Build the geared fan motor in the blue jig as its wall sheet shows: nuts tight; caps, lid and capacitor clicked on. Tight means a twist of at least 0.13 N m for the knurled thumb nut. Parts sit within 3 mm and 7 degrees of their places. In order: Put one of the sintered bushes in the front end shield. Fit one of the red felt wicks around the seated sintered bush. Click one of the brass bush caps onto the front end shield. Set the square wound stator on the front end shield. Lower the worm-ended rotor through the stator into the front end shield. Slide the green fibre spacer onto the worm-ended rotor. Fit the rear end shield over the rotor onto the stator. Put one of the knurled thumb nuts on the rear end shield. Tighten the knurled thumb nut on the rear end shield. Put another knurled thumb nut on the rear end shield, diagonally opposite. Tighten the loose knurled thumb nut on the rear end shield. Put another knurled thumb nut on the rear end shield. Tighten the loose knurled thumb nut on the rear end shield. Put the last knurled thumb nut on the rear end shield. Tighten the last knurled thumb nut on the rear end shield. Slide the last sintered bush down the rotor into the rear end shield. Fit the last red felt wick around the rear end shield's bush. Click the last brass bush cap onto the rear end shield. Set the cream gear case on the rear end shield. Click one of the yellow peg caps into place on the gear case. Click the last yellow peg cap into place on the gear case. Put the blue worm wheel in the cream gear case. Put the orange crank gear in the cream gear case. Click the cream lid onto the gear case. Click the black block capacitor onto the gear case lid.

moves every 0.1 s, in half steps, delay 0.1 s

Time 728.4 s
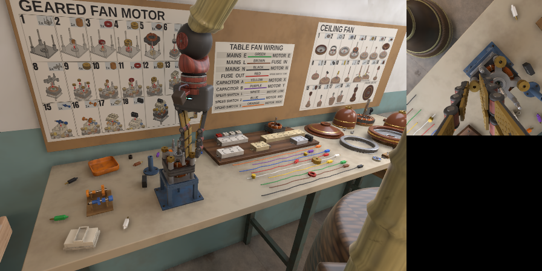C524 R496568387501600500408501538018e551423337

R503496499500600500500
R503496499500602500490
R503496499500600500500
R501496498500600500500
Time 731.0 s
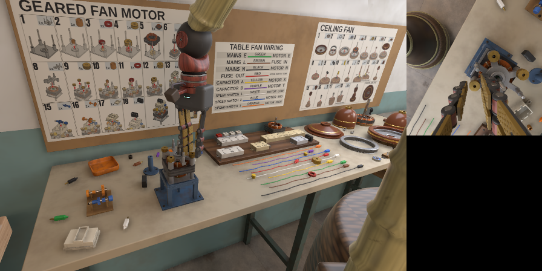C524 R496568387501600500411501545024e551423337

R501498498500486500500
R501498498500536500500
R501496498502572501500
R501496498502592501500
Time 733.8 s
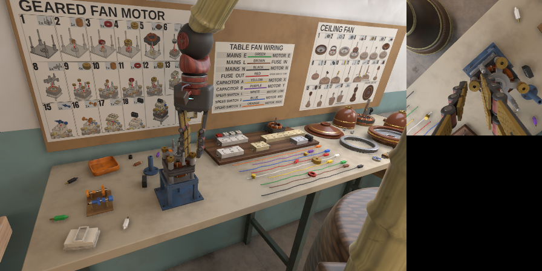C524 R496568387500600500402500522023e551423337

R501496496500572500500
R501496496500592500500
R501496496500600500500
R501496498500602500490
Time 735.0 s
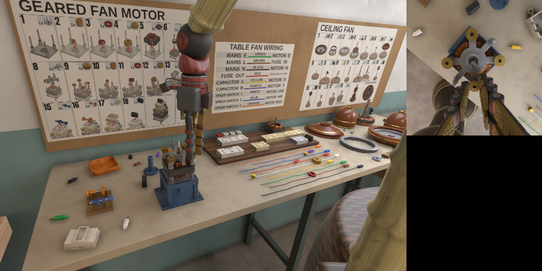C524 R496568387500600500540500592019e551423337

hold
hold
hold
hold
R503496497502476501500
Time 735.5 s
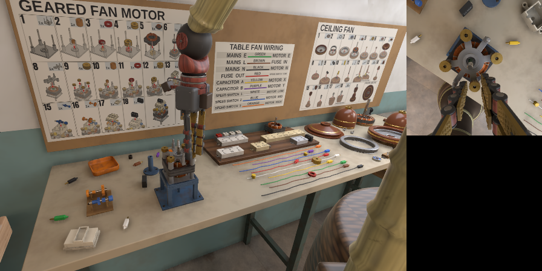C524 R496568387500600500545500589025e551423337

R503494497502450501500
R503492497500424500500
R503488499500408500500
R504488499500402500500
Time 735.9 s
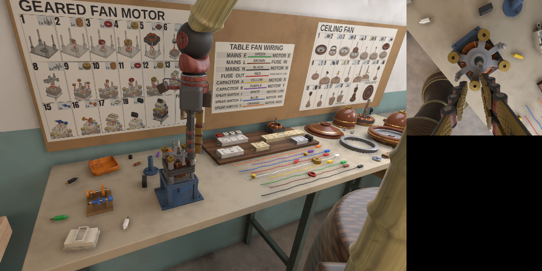C524 R496568387500600500507500600025e551423337

R504490499500400500500
R503496497500400500500
R501500498500400500500
R501504498500400500500
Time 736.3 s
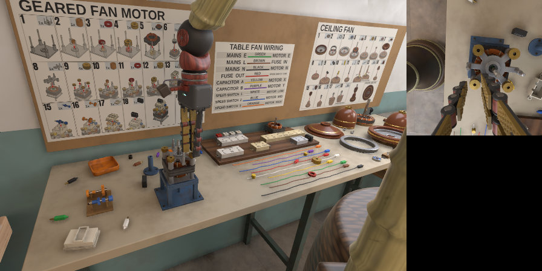C524 R496567387500600500439500579025e552422336

R501504498500402500487
R503502499500416500500
R503500499500438500500
R503498499500486500500
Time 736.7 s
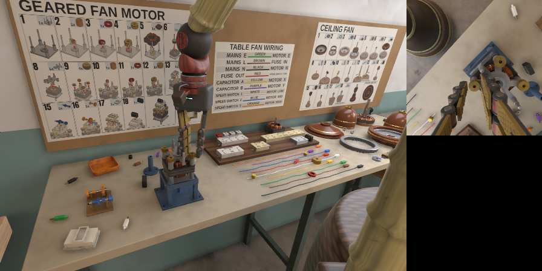C524 R496568387501600500404501526025e551423337

R501498496500536500500
R501498496500572500500
R501498496500592500500
R501498498500600500500
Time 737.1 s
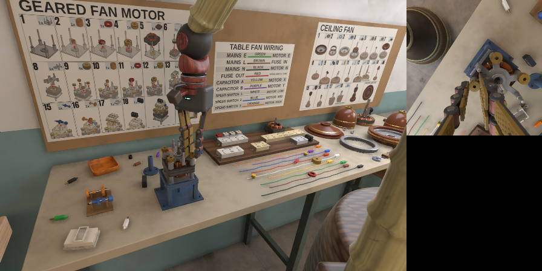C524 R496568387501600500415501553018e551423337

R501498498500600500500
R501496498502600501490
R501496498502600501500
R501496498502600501500
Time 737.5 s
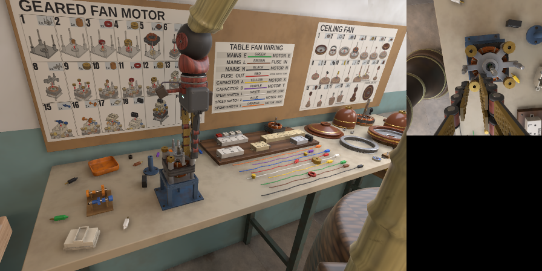C524 R496568387501600500472500596018e550423337

R501496498500598500510
R501496498500584500507
R501496498502566501500
R501496498502538501500
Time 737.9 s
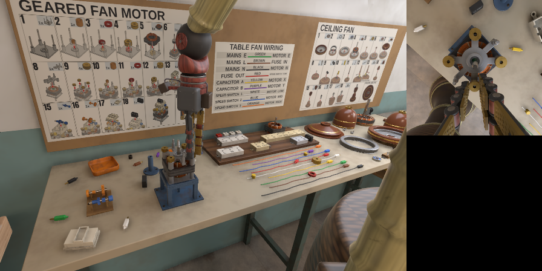C524 R496568387501600500536500593017e550424337

R501496498500510500500
R503496497500478500500
R505494497499450502500
R505492497499426502500
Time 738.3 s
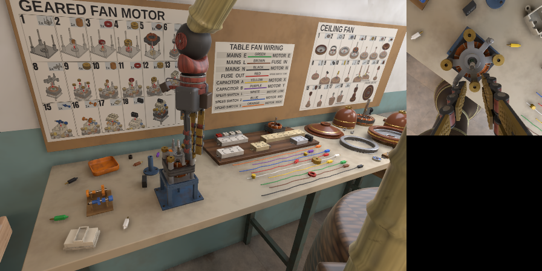C524 R496568387501600500535500593028e550423337

R505490497500408500500
R503488499502400501500
R503490499500400500500
R503494499500400500500
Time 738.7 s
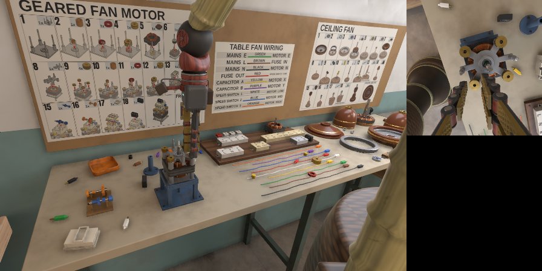C524 R496567387500600500471500596025e551423337

R503500499500400500500
R503504499500400500500
R501506498500402500487
R501504498500416500500
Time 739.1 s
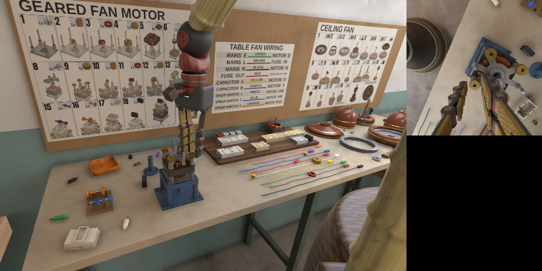C524 R496568387501600500415500553025e551423337

R501500496500438500500
R503498497500486500500
R503496497500536500500
R503496499500572500500
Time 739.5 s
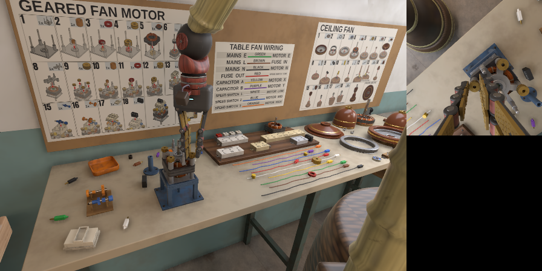C524 R496568387501600500404501526019e551423337

R503496499500592500500
R503496499500600500500
R503496499502600501490
R503496499502600501500
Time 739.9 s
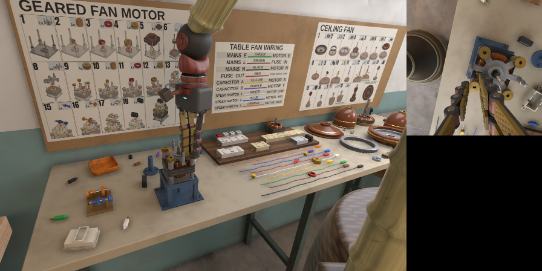C524 R496568387500600500440501580018e551423337

R503496499500600500500
R503496499500602500500
R503496499500598500510
R503496499500584500507
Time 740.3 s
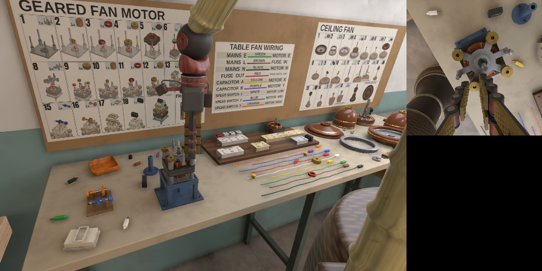C524 R496568387500600500508500600018e551423337

R503496497500566500500
R503496497500538500500
hold
R501496498
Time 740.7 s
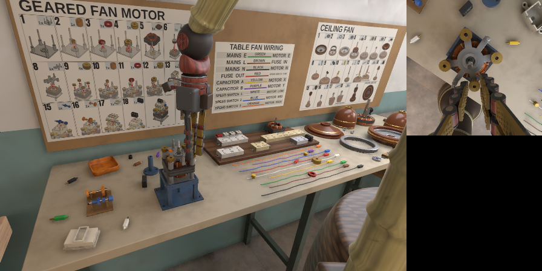C524 R496568387500600500546500589024e551423337

hold
hold
hold
R503496497500476500500
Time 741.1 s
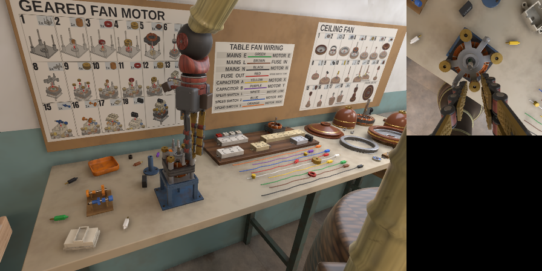C524 R496568387500600500546500589025e551423337

R503494497500450500500
R503490499500424500500
R503488499500408500500
R504488499500400500500
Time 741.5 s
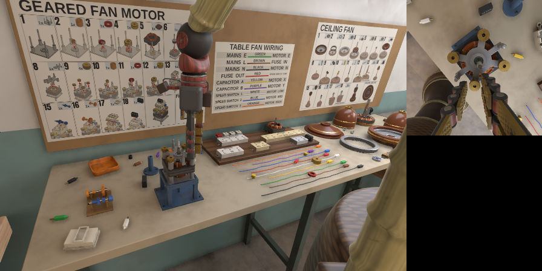C524 R496568387500600500507500600025e551423337

R505492497500400500500
R503496497500400500500
R501500496500400500500
R501504498499400502500
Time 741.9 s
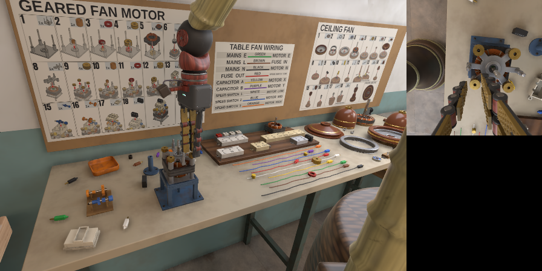C524 R496567387501600500439501579025e551423337

R501504498499402502487
R503502499500416500500
R503500499502438501500
R503500499500486500500
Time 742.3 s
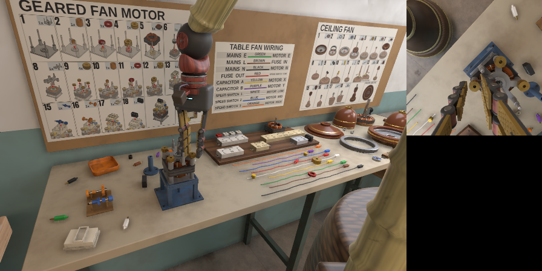C524 R496568387501600500404501526025e551423337

R501498498500536500500
R501496498500572500500
R501496498500592500500
R501496498500600500500
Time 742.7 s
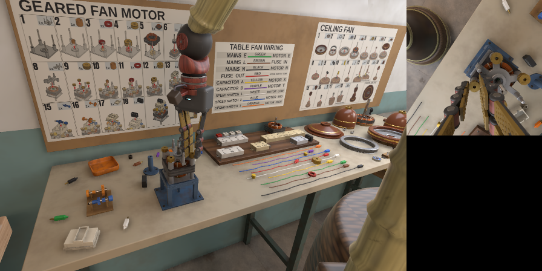C524 R496568387501600500415501553018e551424337

R501496498502600501500
R501496498502600501490
R501496498500600500500
R501496498500602500500
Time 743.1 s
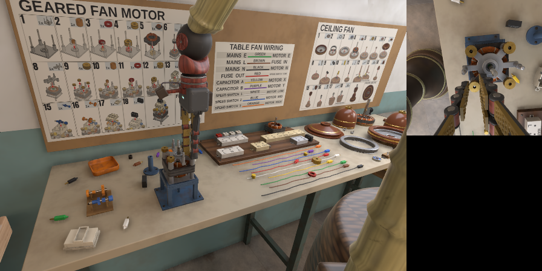C524 R496569387501600500472500596018e550424337

R501496498500598500510
R503496499500584500507
R503496499502566501500
R503496497502538501500
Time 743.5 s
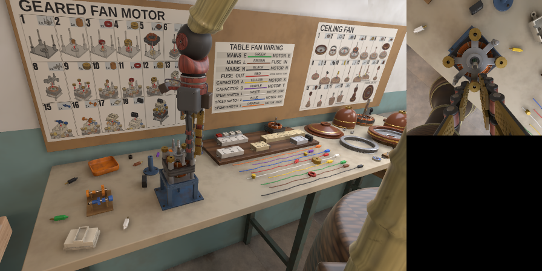C524 R496568387501600500536500593021e550424337

R501496496500514500500
hold
hold
hold
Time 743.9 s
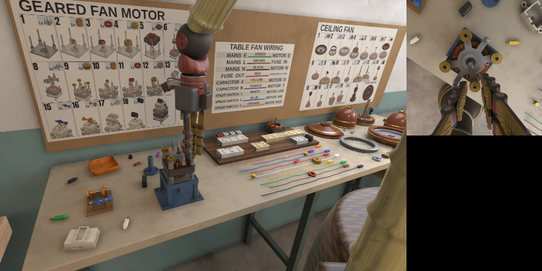C524 R496568387501600500546500589025e550423337

hold
hold
R503496497
hold
R503496497
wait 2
R503496497500476500500
R503494497500448500500
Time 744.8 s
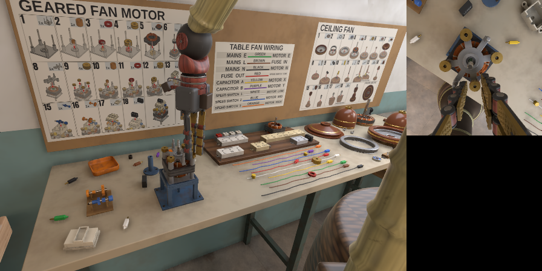C524 R496568387501600500546500589025e551423337

R503492499500424500500
R503490499500410500500
R504488499500402500500
R505490497499398502500
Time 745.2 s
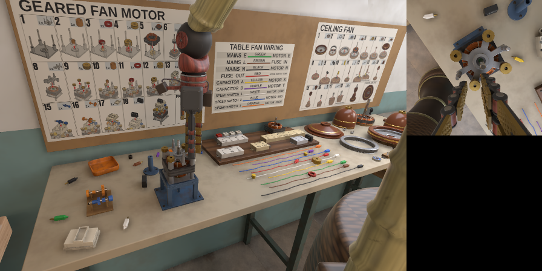C524 R496568387501600500498500600025e551423337

R503494497499398502500
R503500499500400500500
R500504500500400500500
R501506498500402500475
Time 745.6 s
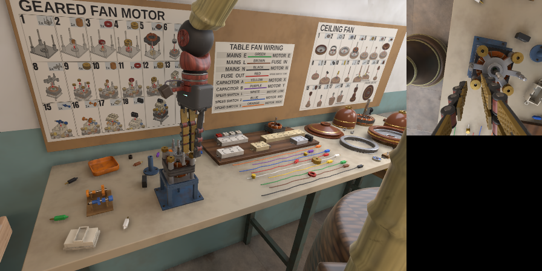C524 R496567387500600500432500573025e551423336

R501504498500416500500
R503500499500438500500
R503498499500486500500
R503496497502536501500
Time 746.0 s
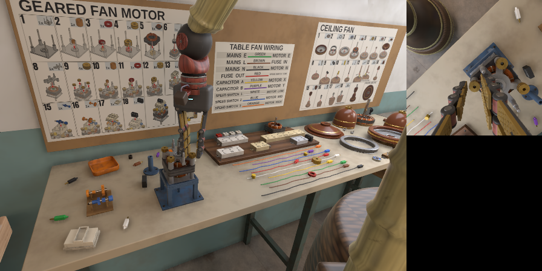C524 R496568387501600500402501522024e551423337

R501496496502572501500
R503496497500592500500
R503496497500600500500
R503496497500600500500
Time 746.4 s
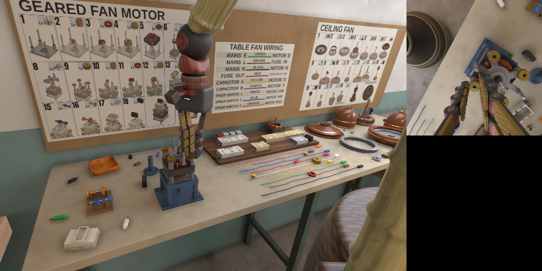C524 R496568387501600500420500560018e551423337

R503496497500600500500
R503496497500602500500
R503496497500602500500
R503496497500598500510
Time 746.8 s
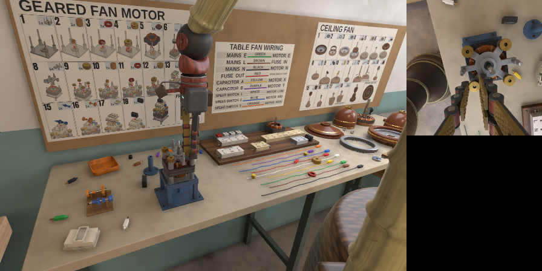C524 R496568387501600500481500598017e551423337

R503496497500584500507
R503496497500566500500
R503496497500538500500
hold
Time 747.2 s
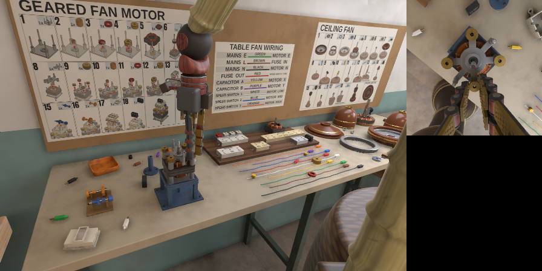C524 R496568387500600500540500592017e551423337

R501496496500502500500
R501496498
hold
hold
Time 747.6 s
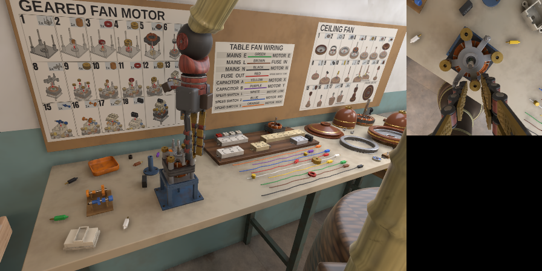C524 R496568387500600500546500589024e551423337

hold
R503494499500472500500
R503492499500442500500
R503490499502414501500
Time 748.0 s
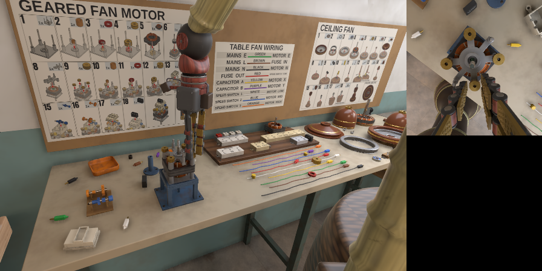C524 R496568387501600500534500594024e551423337

R503490497500396500500
R503492497500386500500
R503494499499386502500
R503500499499386502500
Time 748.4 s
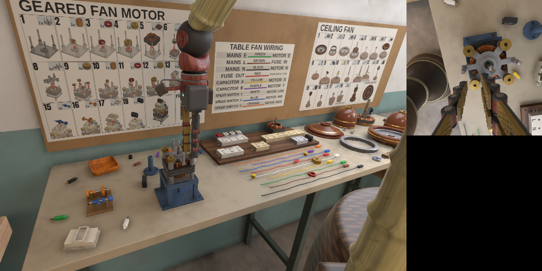C524 R496567387501600500461500592024e551423336

R503504499500388500475
R503504499500402500500
R501502498500430500500
R501498498500486500500
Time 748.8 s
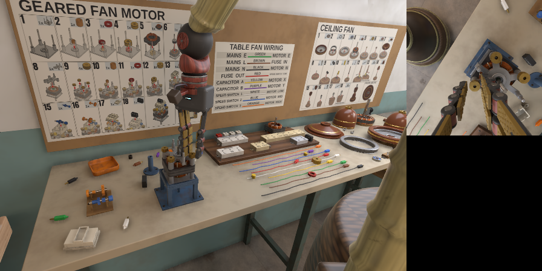C524 R496568387500600500409500541024e551423337

R503498497500540500500
R503496497500582500500
R503496497500604500500
R503496499500614500500
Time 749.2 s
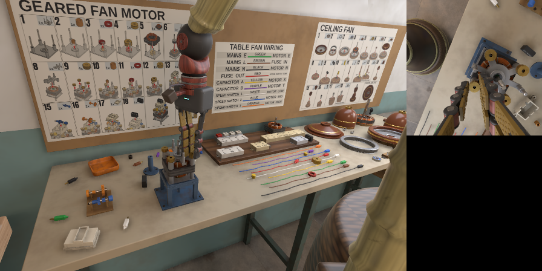C524 R496568387500600500427500569019e551423337

R501496496500616500500
R503496497501616498500
R503496497501614498500
R505496497500600500500
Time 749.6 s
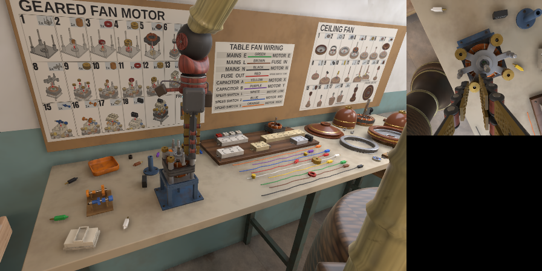C524 R496568387501600500501500600018e551423337

R503496497502578501500
R503496497500544500500
R503496497500518500500
hold
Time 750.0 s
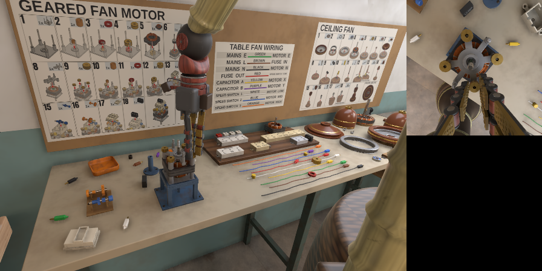C524 R496569387500600500545500589018e551423337

hold
R503496497499500497510
R503496497499500497507
R503496497500500500500
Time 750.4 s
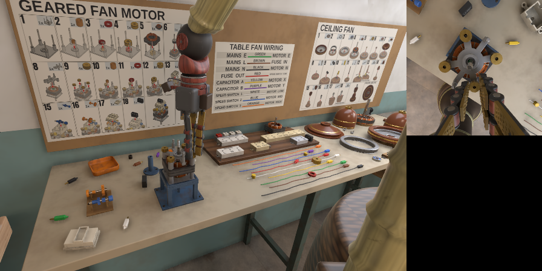C524 R496569387501600500546500589018e551423337

hold
hold
hold
hold
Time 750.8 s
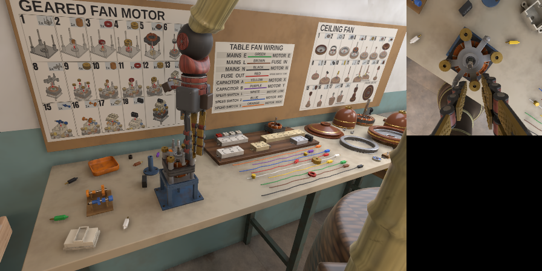C524 R496568387500600500546500589025e551423337

hold
R503496497
hold
hold
